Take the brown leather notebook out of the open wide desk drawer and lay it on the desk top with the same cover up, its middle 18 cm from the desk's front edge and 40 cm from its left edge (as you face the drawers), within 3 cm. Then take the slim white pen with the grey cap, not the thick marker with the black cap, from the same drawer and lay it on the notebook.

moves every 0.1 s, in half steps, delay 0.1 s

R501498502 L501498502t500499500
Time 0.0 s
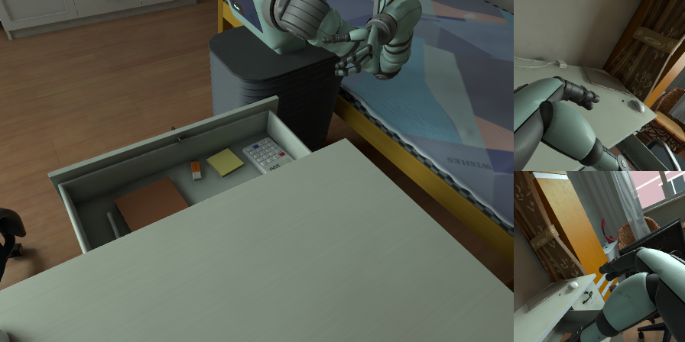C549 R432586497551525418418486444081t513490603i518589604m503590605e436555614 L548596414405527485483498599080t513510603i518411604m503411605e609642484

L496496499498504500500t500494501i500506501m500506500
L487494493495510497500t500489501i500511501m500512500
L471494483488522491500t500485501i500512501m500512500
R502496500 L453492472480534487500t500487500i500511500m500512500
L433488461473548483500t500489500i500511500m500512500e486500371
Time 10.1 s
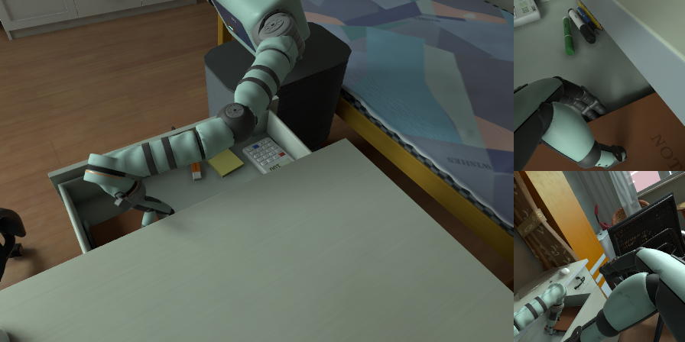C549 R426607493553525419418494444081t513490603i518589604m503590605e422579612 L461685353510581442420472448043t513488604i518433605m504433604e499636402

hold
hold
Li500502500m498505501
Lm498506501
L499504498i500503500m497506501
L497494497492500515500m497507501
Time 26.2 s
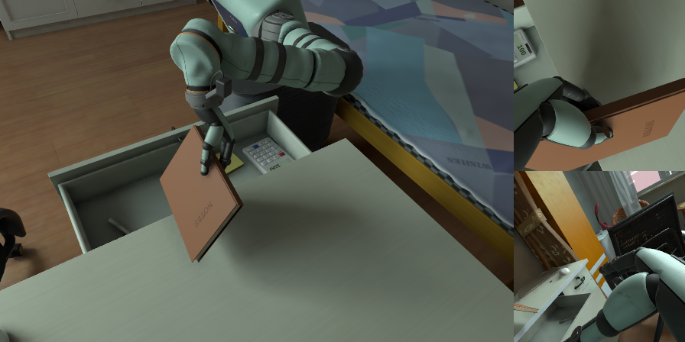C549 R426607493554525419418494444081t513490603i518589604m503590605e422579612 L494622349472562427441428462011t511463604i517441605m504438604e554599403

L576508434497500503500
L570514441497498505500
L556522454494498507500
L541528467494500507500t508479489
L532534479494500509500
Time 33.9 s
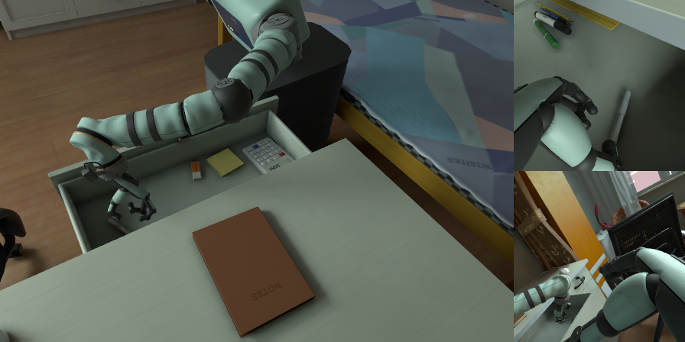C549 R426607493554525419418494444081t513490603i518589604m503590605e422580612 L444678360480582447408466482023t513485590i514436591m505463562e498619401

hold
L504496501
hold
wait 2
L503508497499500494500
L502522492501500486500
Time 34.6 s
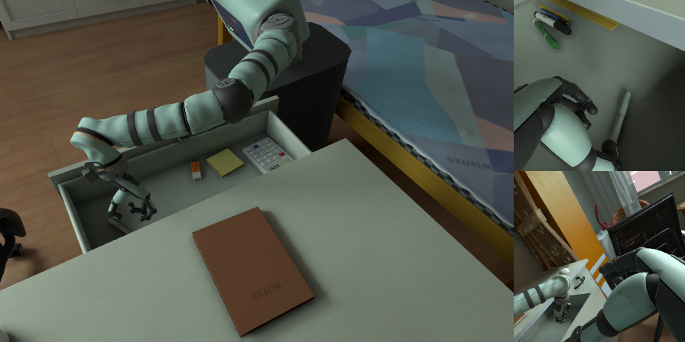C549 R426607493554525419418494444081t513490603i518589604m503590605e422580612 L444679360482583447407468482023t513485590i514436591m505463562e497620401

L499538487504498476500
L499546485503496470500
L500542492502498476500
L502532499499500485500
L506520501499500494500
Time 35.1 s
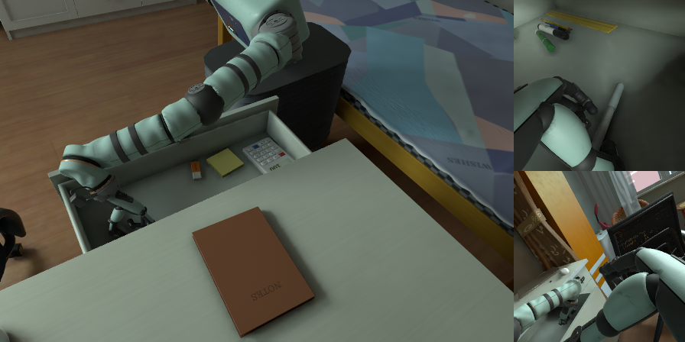C549 R426607493554525419418494444081t513490603i518589604m503590605e422579612 L444691356500586450403488480023t513485590i514436591m505463562e481632412

L505512503
L503508503500500500500
L503506503i499498502
hold
Li498497503
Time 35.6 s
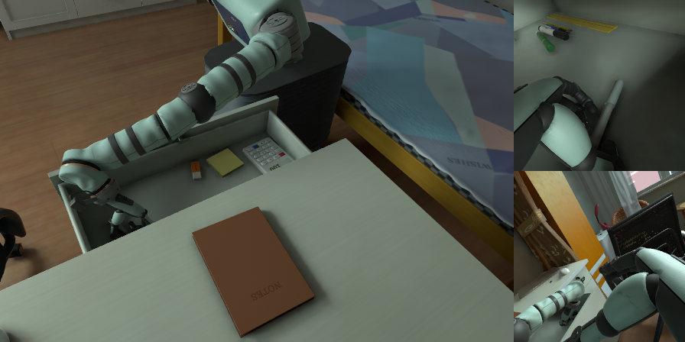C549 R426607493554525419418494444081t513490603i518589604m503590605e422580612 L444691357502586450403491479022t513485590i515438590m505463562e478634415

L503506503500500502500t501498500i499501502
Lt500496500i499503502
L501506502i499503502
Lt500496500i499503502
Lt501497500i500504501
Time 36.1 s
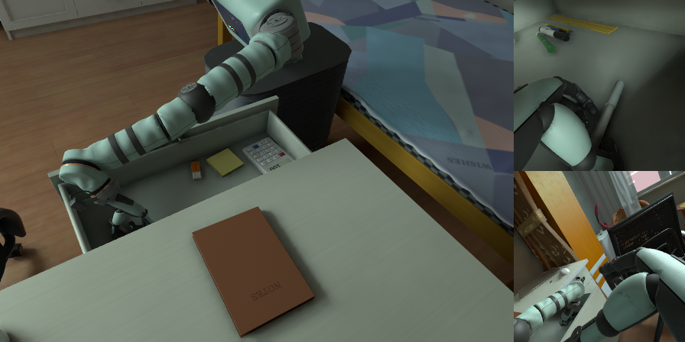C549 R426607493554525419418494444081t513490603i518589604m503590605e422580612 L445691357503586450403491479018t513482590i514439590m505463562e477635416

Lt501497500i500504501
L501506502
Lt500498500i499503501
Lt500498500i499503501
Lt500498500i500503501
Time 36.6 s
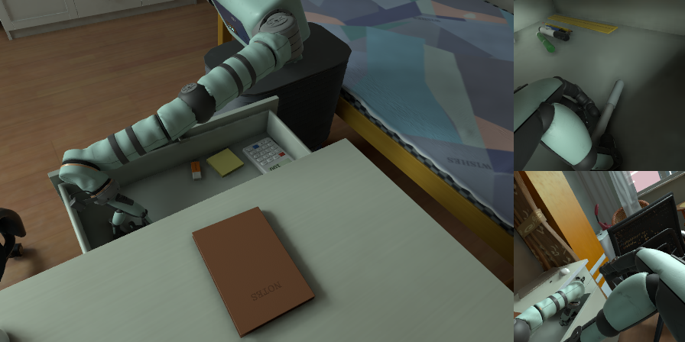C549 R426607493554525419418494444081t513490603i518589604m503590605e422580612 L445692357503586450403491480012t514478590i515442590m505463562e478635415

Lt500498500i500503502
Lt500497500i500503502
Li499503502
Lt500497500i499503501
Li500503501
Lt500498500i500503501
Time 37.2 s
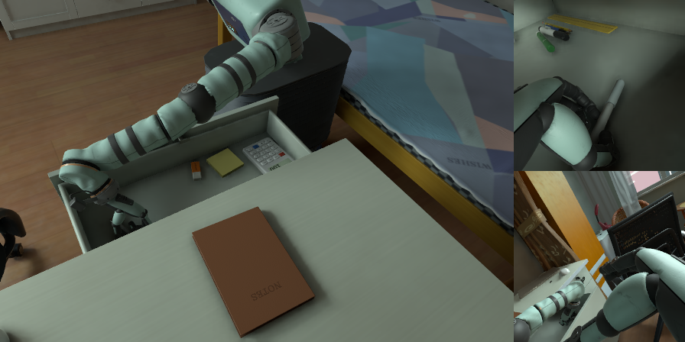C549 R426607493554525419418494444081t513490603i518589604m503590605e422580612 L445691357502586450403491480007t514474590i515445590m505463562e478635415

Lt500498500i500503501
Lt500498500i500503502
Lt500498500i500503502
Lt500498500i499498502
Lt500501499i499499501
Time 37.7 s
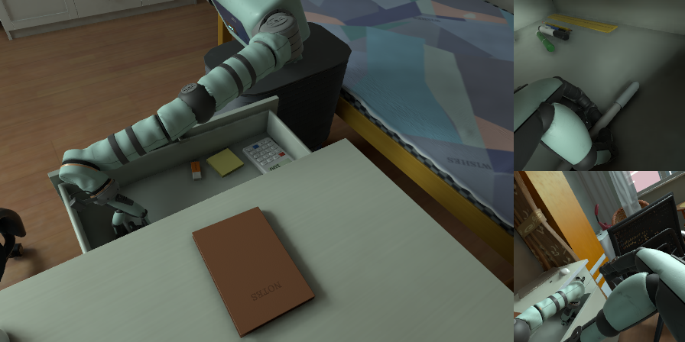C549 R426607493554525419418494444081t513490603i518589604m503590605e422580612 L444692357502586450403491480003t515472591i516449590m505463562e478635415

Lt501499498i500501500m500500499
L503504503t500496497i500504499m500500497
Lt501495498
Li500504500m500500497
L503498503m500500497
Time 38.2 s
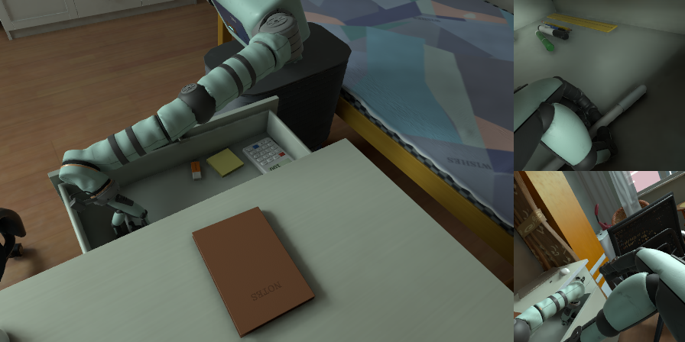C549 R426607493554525419418494444081t513490603i518589604m503590605e422580612 L444692356502586450403491479001t515470589i515450589m505463560e478635415

L503494503
L503484505t500496499i500504500m500500497
L504472509499500504500
L508460516499500506500t500497499i500503499m500500498
L513454524498500508500t500498500m500500498
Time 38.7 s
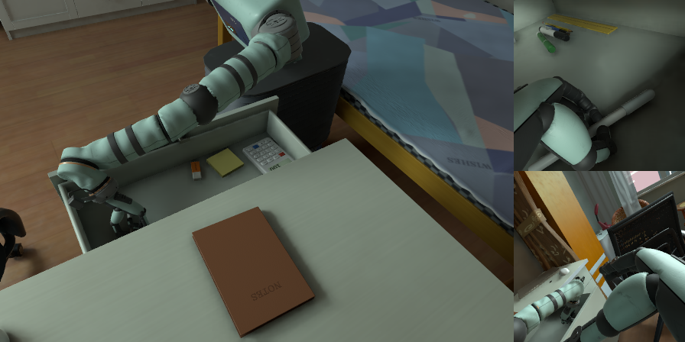C549 R426607493554525419418494444081t513490603i518589604m503590605e422580612 L444688357501586449403489480000t515470589i515451591m505463556e483630410

L511462523499500506500t501497499i501503498m500499498
L508474516499500504500i501504498
L504486509i501503498
Lt500499499i500501499
L501498502502500500500m500501501
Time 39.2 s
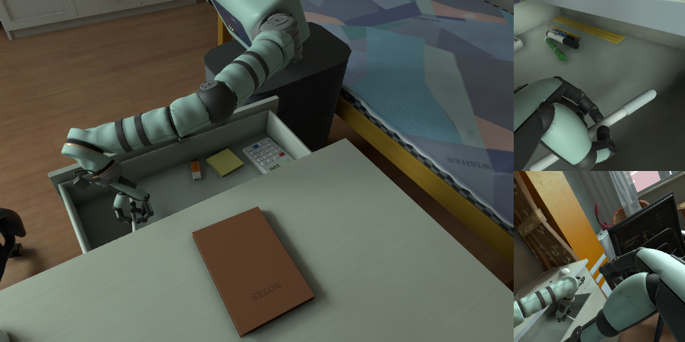C549 R426607493554525419418494444081t513490603i518589604m503590605e422580612 L445681361497585448403485480001t515470590i516451591m505462553e489624405

Lt500499500m500501502
Lt500498500i500502499
L503496503
Lm500500501
L503490503t501498499
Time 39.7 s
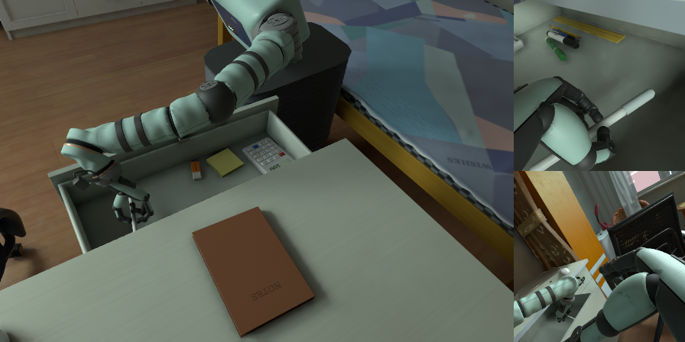C549 R426607493554525419418494444081t513490603i518589604m503590605e422579612 L446681361497586449403485480001t514470590i515451591m505463555e490624405

L507478506
L512456509500500502500
L518434510499500504500
L520418513499500506500i500503499
L521412515t501497499
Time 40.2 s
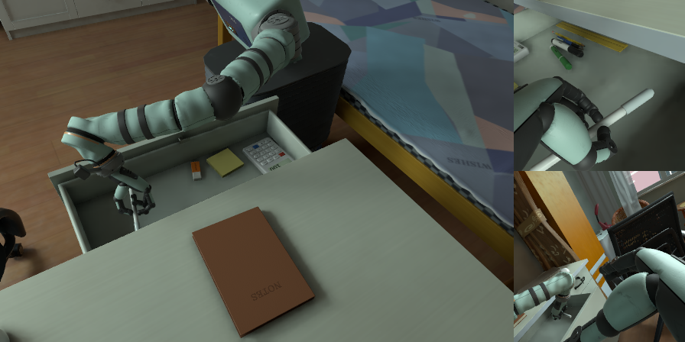C549 R426607493554525419418494444081t513490603i518589604m503590605e422580612 L448671363495585448404482480001t515470590i515451591m505463556e497615402

L524410512499498504500i501504498m500499499
L529410507499498504500t501496499i501504498m500499498e529440501
L545424494500498502500t500495498i501505497e535442500
L564446472500496500500m500500498e547464495
L577470453502496499500t500497499i500503499
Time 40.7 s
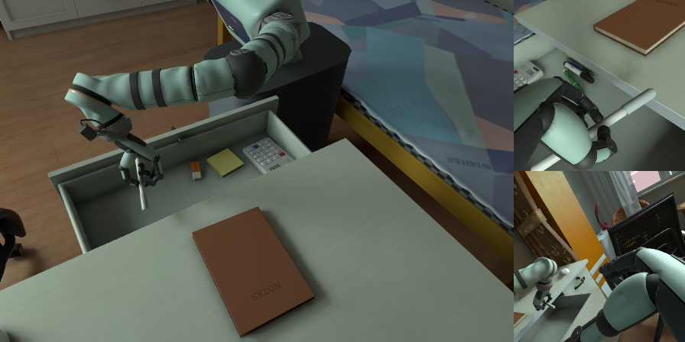C549 R426607493554525419418494443081t513490603i518589604m503590605e422580612 L457649363493584447404479480000t515470590i516452591m505462554e509599401

L582488441503496497500t501499499i500502499
L584496440501494494500m500500501
L584496440499494494500m500500502
L584498440499496494500t500498500
L582498441501496496500t500497500m500500502
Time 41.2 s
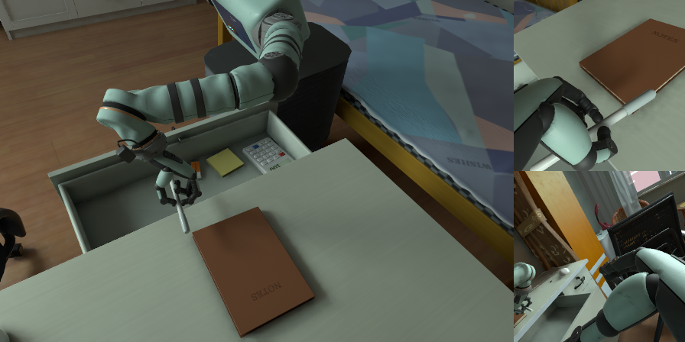C549 R426607493554525419418494444081t513490603i518589604m503590605e422580612 L480647347498586448405483475001t515471590i515452591m505463554e524602398

L584496442501496496500
L584496442499496496500t501496499i501503499
L579498443499496496500t501496498i501504498m500500499
L575502446499496494500t501495498m500500498
L562508457499496494500i501505497
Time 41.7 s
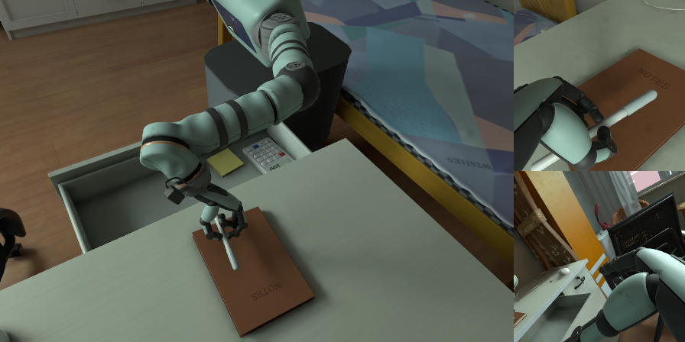C549 R426607493554525419418494444081t513490603i518589604m503590605e422579612 L503647330503586450405487471000t515470591i516451591m505463555e531606397

L541516475499498496500t501495497m500500498
L524522487499500496500
L514522495t501497498i500504498
L509516498500500498500t501499500i500503499m500500501
L506508499500500498500m500500502
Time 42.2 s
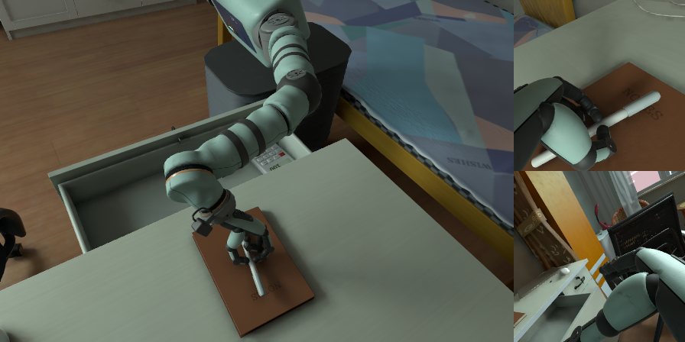C549 R426607493554525419418494444081t513490603i518589604m503590605e422579612 L511653324507586450405491470000t515470590i516452591m505463553e532609396

L501504502
L501502502t500497499
Lt500496499
Lt500495498i500503499m500500499
Lt500494498
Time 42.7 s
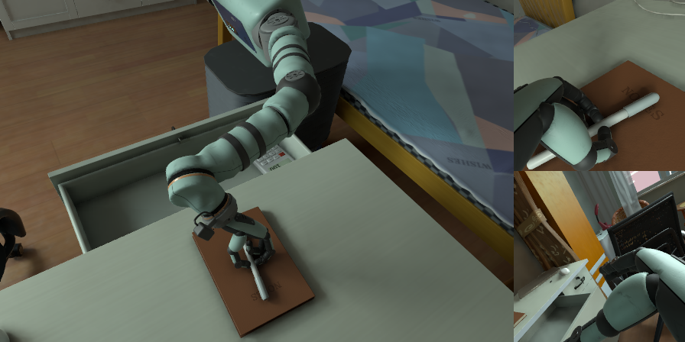C549 R426607493554525419418494444081t513490603i518589604m503590605e422580612 L512654324508586450405492470000t515471590i516452590m505463555e532609396

Lt500497499i500502499
L500500502t500501500i501500500m500500501
L500498502i500499500m500500501
L500496502t500502500i500498500
Lt500502500i499497500
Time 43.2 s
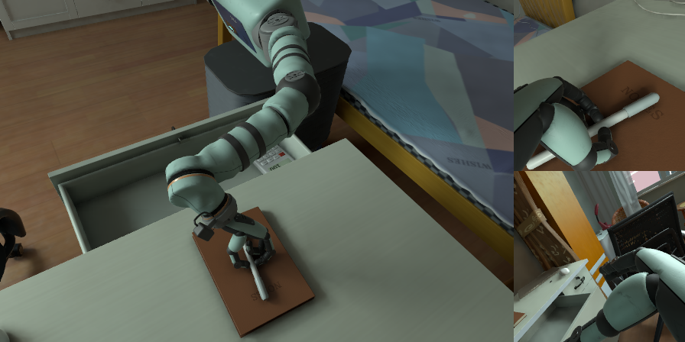C549 R426607493554525419418494444081t513490603i518589604m503590605e422580612 L512654324508586450405492470002t515472590i516451590m505463555e532609396

L501494502t500503500i499497500
L501486502t499509501i498490501m500501503
L501478504t499513500i498484501m500500505
L497468512493500504500t498516502i498482502m500500505
L491458520483502510500t499514505i499484506m500500504
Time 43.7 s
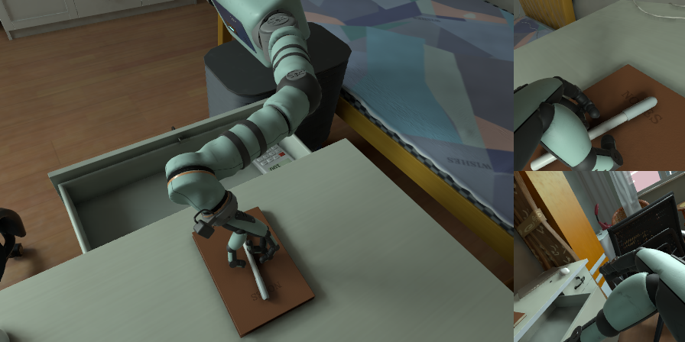C549 R426607492554525419418494444081t513490603i518589604m503590605e422579612 L512650324507585449405490470023t514485591i513436591m505463559e533607396

L487452528476502515500t499510505m500500503
L486454532473502518500
L486458532473502520500i500499501m500500501
L487460530473502518500
L490466526478502515500
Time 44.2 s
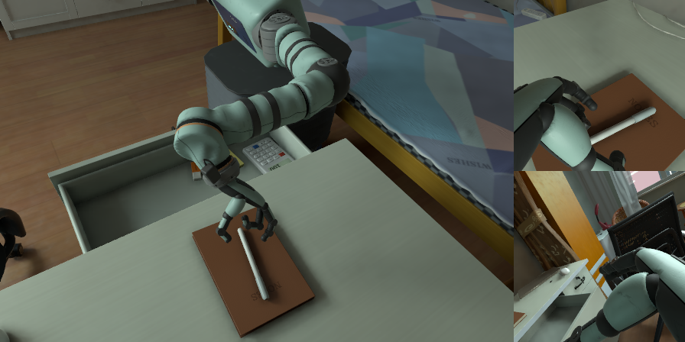C549 R426607493554525419418494443081t513490603i518589604m503590605e422580612 L507638331493570429408467478038t513495596i513426597m505463562e547602400

L493476519485502511500
L496486509492500506500
L499492504498500501500
L500496502
hold
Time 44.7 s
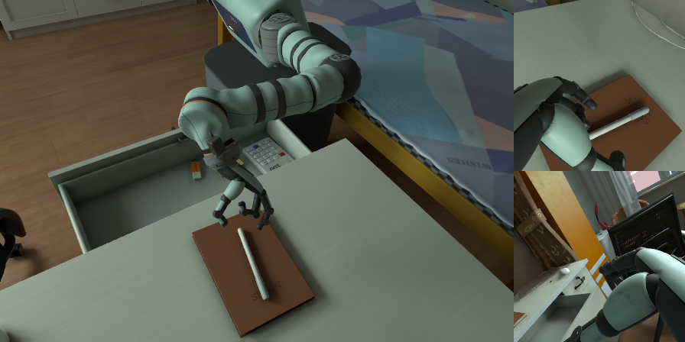C549 R426607493554525419418494444081t513490603i518589604m503590605e422580612 L506635333489564424410461481038t513495596i513426597m505463562e551601401

hold
hold
L501496502
hold
hold
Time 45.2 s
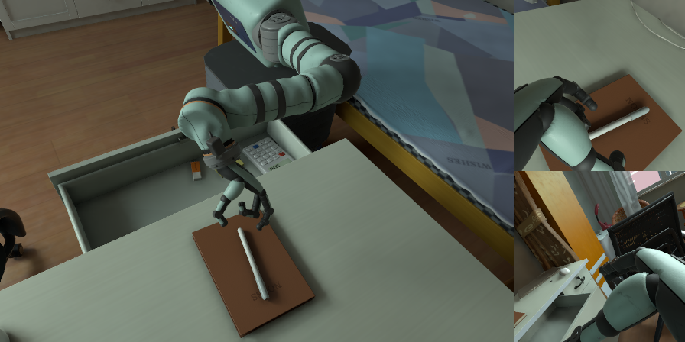C549 R426607493554525419418494444081t513490603i518589604m503590605e422579612 L506635333489564424410461481038t513495596i513426597m505463562e550601401

hold
hold
hold
hold
hold
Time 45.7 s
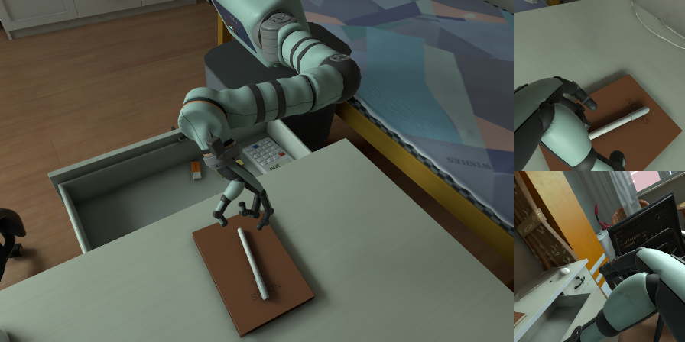C549 R426607493554525419418494444081t513490603i518589604m503590605e422580612 L506635333489564424410461481038t513495596i513426597m505463562e550601401

done
